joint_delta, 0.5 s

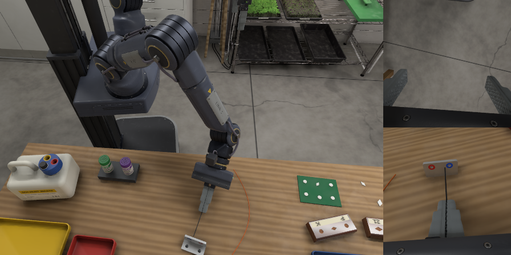R joints 37 42 -6 99 -94 63 -31, 305 -634 828, -34 -76 -55, -91 42 0, 0. L joints -40 42 -8 67 -11 83 36, 485 -34 1064, 0 0 -100, 0 100 0, 110. Torso joints 490. Camera 250 -915 1562, 5 62 -79, 100 -8 0

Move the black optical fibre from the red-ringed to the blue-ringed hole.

R503494495516491495512499
